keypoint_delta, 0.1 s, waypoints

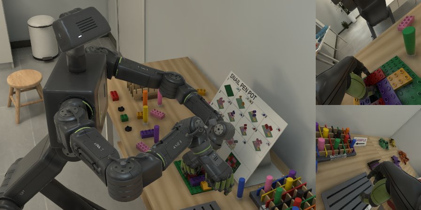R 206 960 1011, 1 100 1, 80 0 -60, 26, tips 15 18 124, 15 75 125, 6 44 74, -10 40 66, -21 39 60. L 145 1112 1250, -1 100 4, 96 0 30, 17, tips 15 -24 124, 15 -67 126, 6 -45 63, -10 -43 56, -22 -42 51. Base. Camera 1143, 1 54 84, 100 -2 0

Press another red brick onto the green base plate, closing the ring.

R500500500496500502503500497t500499501i500500500m500500499r500501500l500500498 L499498500499499499508499501t500501500i500499500m500501501r500500500l501501501 B500500500
